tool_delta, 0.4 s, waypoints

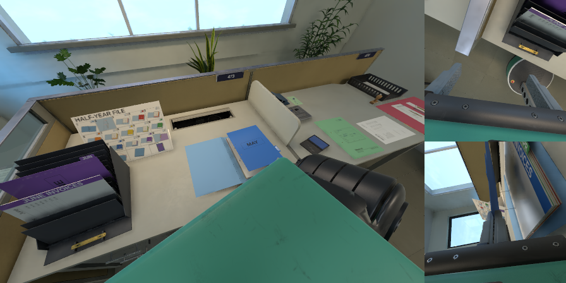R 350 633 400, -80 8 60, 7 100 -4, 0. L -685 286 -21, 0 100 0, 83 0 56, 110. Base. Head -34 50. Camera 719, 0 77 64, 100 0 0

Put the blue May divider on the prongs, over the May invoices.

R498519501499500501501 L499500500500500500500 B500500500
